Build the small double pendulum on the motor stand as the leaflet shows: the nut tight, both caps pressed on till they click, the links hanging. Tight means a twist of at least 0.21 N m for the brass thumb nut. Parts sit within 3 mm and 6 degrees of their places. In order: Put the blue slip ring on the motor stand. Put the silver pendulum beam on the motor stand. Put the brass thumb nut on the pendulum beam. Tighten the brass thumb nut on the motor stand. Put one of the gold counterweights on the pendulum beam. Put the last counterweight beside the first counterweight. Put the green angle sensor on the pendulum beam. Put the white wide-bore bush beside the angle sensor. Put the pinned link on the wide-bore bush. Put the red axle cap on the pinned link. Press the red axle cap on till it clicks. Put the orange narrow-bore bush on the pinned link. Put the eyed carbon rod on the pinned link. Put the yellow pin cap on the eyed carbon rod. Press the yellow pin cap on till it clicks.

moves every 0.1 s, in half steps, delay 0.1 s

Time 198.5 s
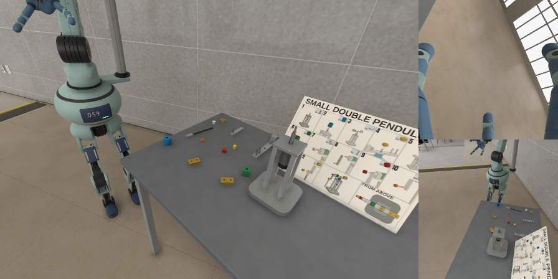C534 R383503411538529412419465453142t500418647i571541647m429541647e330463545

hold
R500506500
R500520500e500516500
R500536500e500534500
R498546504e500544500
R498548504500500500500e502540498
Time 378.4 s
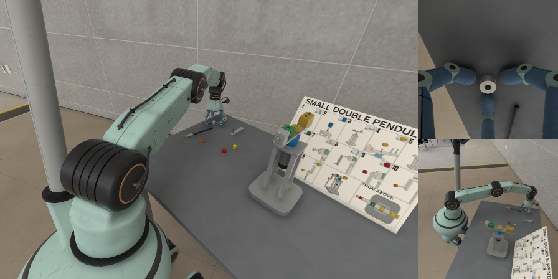C534 R513632489500600501513501401036t500474632i522513633m478513633e487553407

Ri495498500m505498500
Rt500503500i496497500m504497500
Rt500503500i496497500m504497500
Ri496497500m504497500
Rt500503500i495498500m505497500
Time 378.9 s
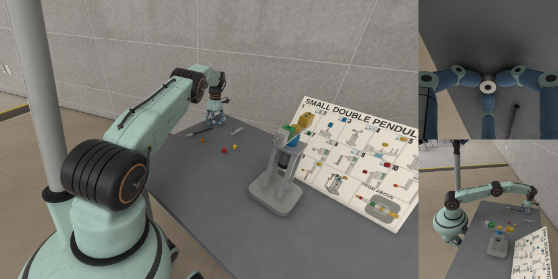C534 R513632489500600501513501401021t500481633i516509633m485509633e487553407

Rt500504500i495498500m505497500
Rt500499500i499500500m501500500
Rt500501498i496498497m504498497
Rt500504496i493496494m507496494
Rt500507496i491495493m509495493
R500496500t500506497
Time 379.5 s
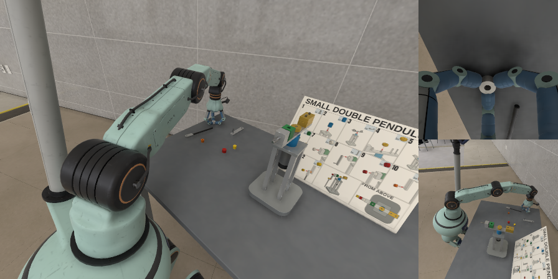C534 R513632489500600501513501401016t500483632i514508632m487507633e487553407

R500476500
R502454502502500498500
R514436508512500494500
R528426512524500490500
R536424502532500490500
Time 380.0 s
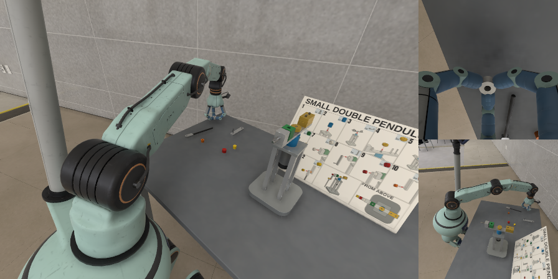C534 R514624490502600505513504401015t500484632i513507632m488507632e487545405

R540426484532500494500
R544434448520502510500
R540446420504502530500
R533448414498496544500
R518448422498490552500
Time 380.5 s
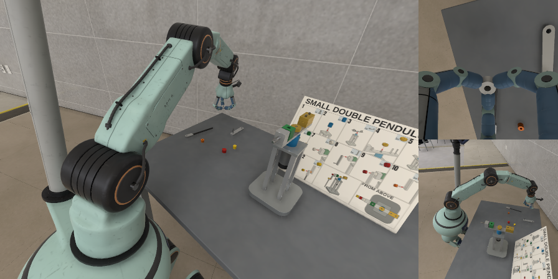C534 R525605481497597524510525404015t500484632i513507632m488507632e492519390

R510440430506484554500
R512432432516482552500
R518430432526482546500
R526428428536484542500
R532430426544490534500
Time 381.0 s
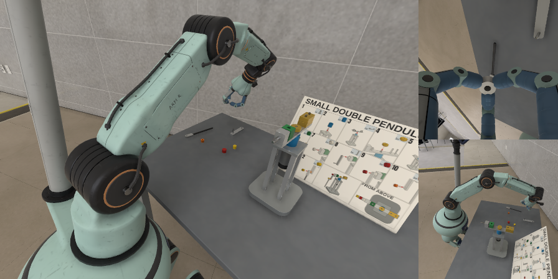C534 R528588462453583530509539408015t500484632i513507632m488507632e504514378

R536436426546498526500
R536446432542504518500
R532462444536506510500
R526474458528506504500
R518484470518506502500
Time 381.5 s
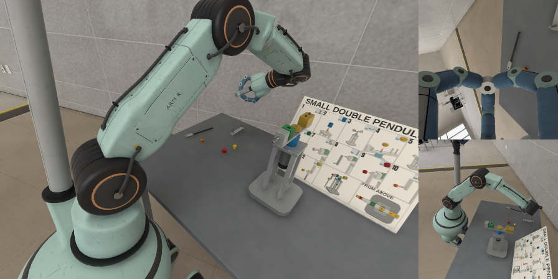C534 R537572444438554557499572430015t500484632i513507632m488507632e509506362

R508494484508504500500
hold
hold
hold
B493502500
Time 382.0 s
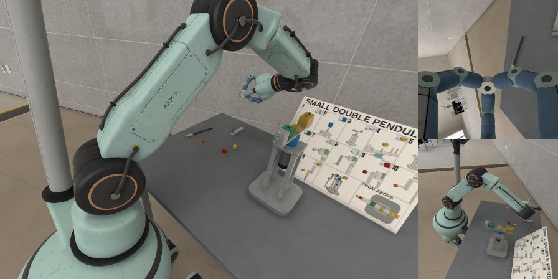C534 R539569440440549563497577437015t500484632i513507632m488507632e509504358

B482507500
B469512500
Ri493495495 B458516501
B450518501
B444521501
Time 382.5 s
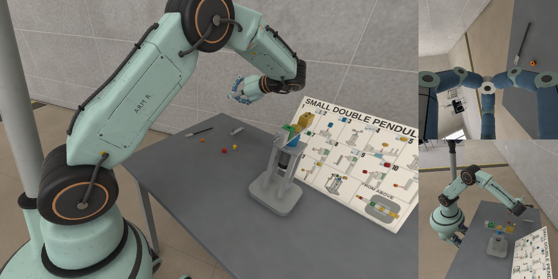C534 R525569434440549563497577437015t500484632i513507632m488507632e498504353

B442522500
R498498500 B443521500
B448519501
B456517501
B464514501
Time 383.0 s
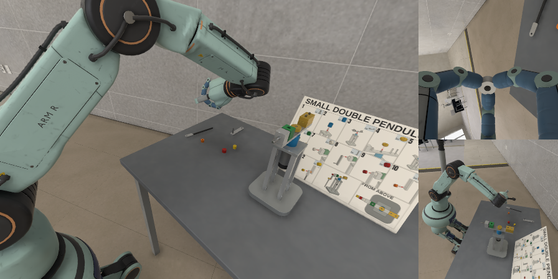C534 R496569420440549563498577437015t500484632i514507632m488507632e468504339

B476509500
B488504500
hold
hold
hold
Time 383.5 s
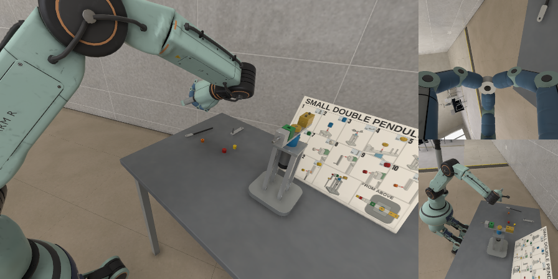C534 R487569416440549563497577437015t500484632i514507632m488507632e457504334

Ri492496495m507495495
hold
hold
R502494484510504500500
R506486466520508500500
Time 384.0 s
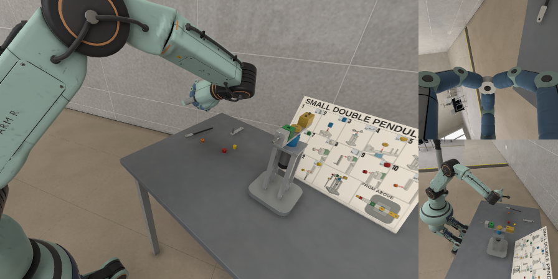C534 R487569416440549563497578437015t500484632i513507632m488507632e458504334

R510482444530514496500
R516480428536522494500
R521482412540528490500
R523488404538532484500
R525494398532534482500
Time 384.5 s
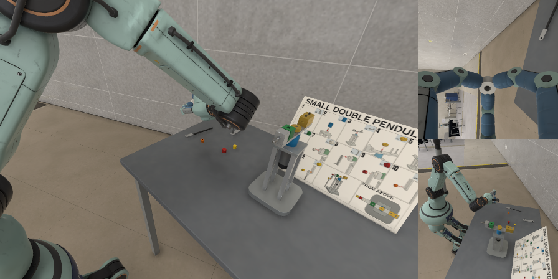C534 R492564398457528586493594466015t500484632i513507632m488507632e453495323

R527500396528534480500
R527506392524536478500
R525510392520536478500
R527510394516538476500
R533510398512542472500
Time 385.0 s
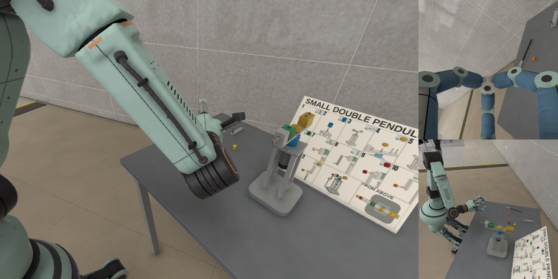C534 R500564369494510599506599490015t500484632i513507632m488507632e450490311

R543506408508546470500
R552502422504550470500
R566500436498552470500
R578498444494552470500
R582496450490550474500
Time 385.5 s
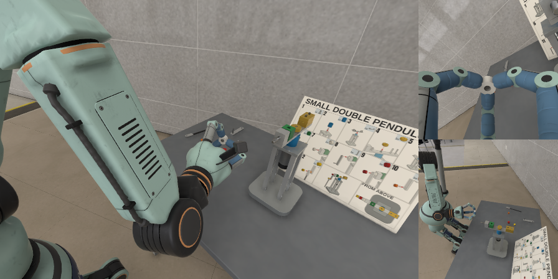C534 R516564346540501592529595486015t500484632i513507632m488507632e449488304

R582496452490550478500
R572496466490542484500
R560498482492532490500
R548498504496518494500
R534500522
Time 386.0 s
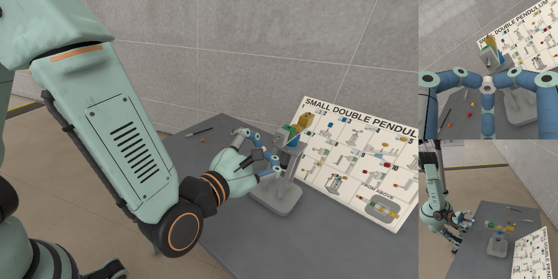C534 R536564336571499571535587466015t500484632i513507632m488507632e449489304

R518500518
R506500508
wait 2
R500500500
hold
R500500504
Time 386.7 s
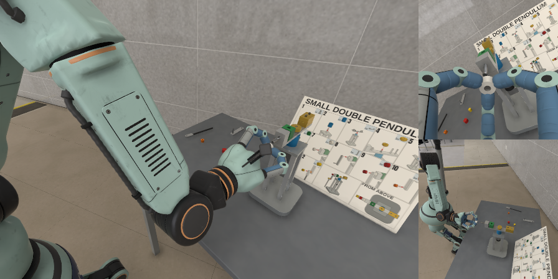C534 R540564339571499570535587466015t500484632i513507632m488507632e451490306

R504500510
R508498516
R508498516
R508500512
R508500508
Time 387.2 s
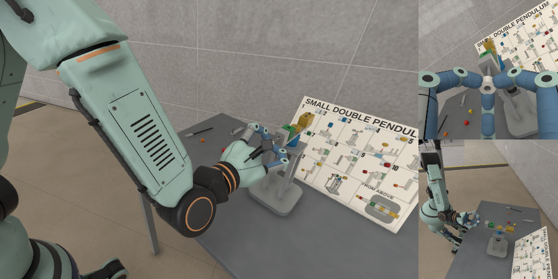C534 R541563342571499570535587466015t500484632i513507632m488507632e451490307

R506500506
hold
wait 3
R502500500
R504500502
R504500504
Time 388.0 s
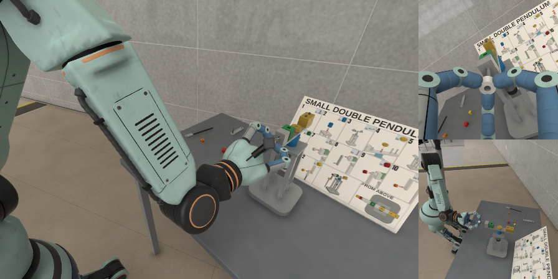C534 R542563343571499570535587466015t500484632i513507632m488507632e451490307

R504500504
R504500504
R504500504
R506500506
R508500508
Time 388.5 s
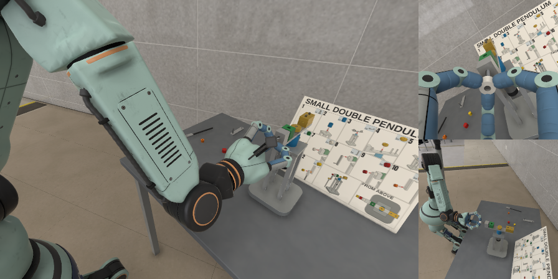C534 R543563345571499570535587466015t500484632i513507632m488507632e452491308

R508500508
R508500508t500505496
R508500508
R508500508i493495496
R508500508
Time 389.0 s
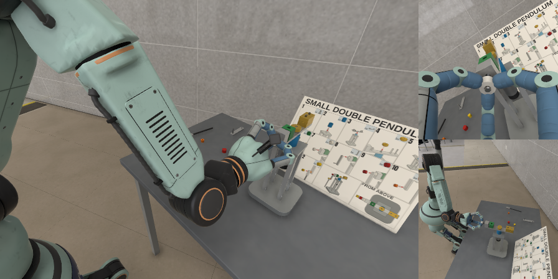C534 R545563347571499570535587466015t500484631i513507632m488507632e453491309

R508500508
R508500508
R508500506
R504500504
R502500502
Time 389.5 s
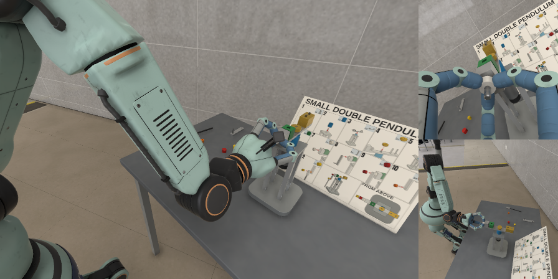C534 R548563349571499570535587466015t500483631i514507632m488507632e454492309

R502500502
R502500502
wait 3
Rt500504498i494497496m505496497
Rt500501499i498499499m502499499
Rt500499500i501500500m499500500
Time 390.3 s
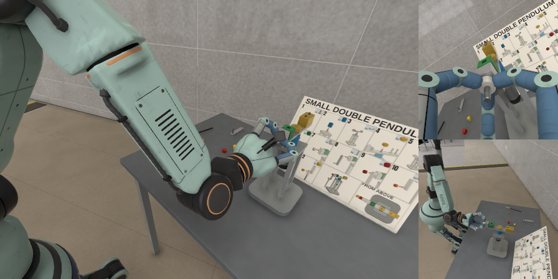C534 R548564349571499570535587466015t500483631i513507632m488507632e454492310

Rt500497500i503502500m497502500
Rt500496500i504502500m496502500
Rm497502500
Rt500499499
Rm498501501
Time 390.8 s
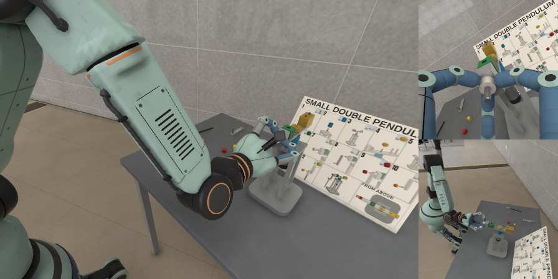C534 R548563349571499570535587466022t500479631i517508632m485508631e454492310

R498500498t500501500
R484500486
R468498470498498498500t500500501i501501500m497502500
R456492462492490490500t500499501i501502500m498502500
R448486462482476482500t500499501
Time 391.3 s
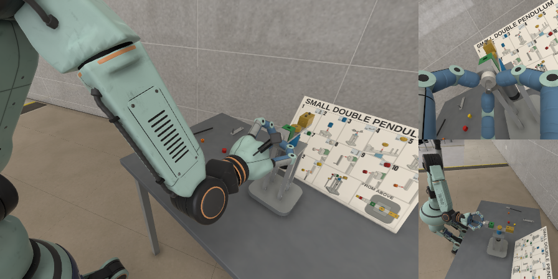C534 R545563346571499570536587465024t500479631i518509632m483509632e452491308

R450482472470462470500t500499501
R456482486462450462500
R452488496456444458500
R446496506454442458500
R438498526456442456500
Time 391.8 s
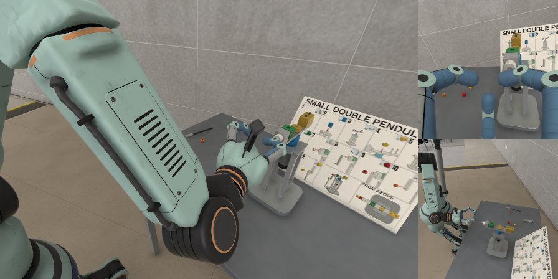C534 R530559340542506590571561463027t500478632i519511632m481511632e450489301

R434500548458440454500
R434498570464442454500
R433498586470444452500
R439508594472446450500
R445520596474444450500
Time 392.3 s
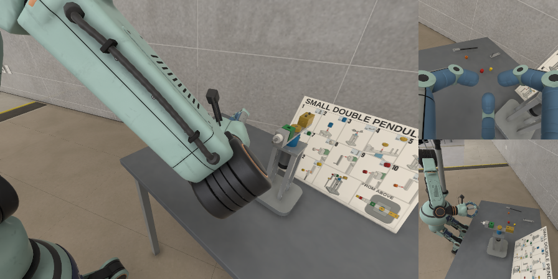C534 R512560355500530595599514495028t500478632i519511632m481511632e444486305

R453532598476442448500
R461538598478442446500
R465542598482442446500
R469542596486446448500
R475536586490452454500
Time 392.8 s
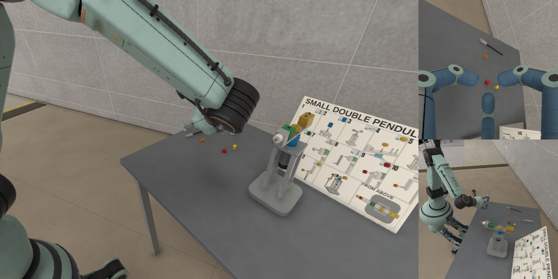C534 R498569381474556579582470548028t500478632i519511632m481511632e443487315

R482530570494460462500
R486522552496472472500
R490514538498480480500
R494508520500490490500
hold
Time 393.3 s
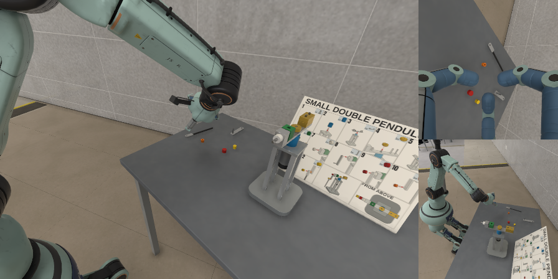C534 R493577398470569566548452573028t500478632i519511632m481511632e444490323

hold
hold
hold
B501500500
B507497500
B517493500
